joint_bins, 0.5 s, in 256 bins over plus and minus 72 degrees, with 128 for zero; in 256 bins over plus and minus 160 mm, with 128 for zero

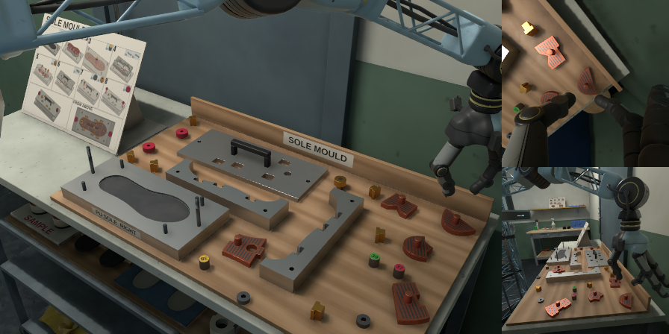R joints -9 81 -20 37 22 65 6, 988 42 118, 0 0 -100, 98 -19 0, 34, tips 0 -30 176, 30 117 164, 0 27 178, -30 118 163. Torso joints 722. Base. Camera 314 -640 729, 26 79 -55, 95 -32 0

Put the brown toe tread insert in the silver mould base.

128 128 128 128 128 128 128 56 128 128 128 128 128 128 128 128 128 128 128 128 101 128 128 128
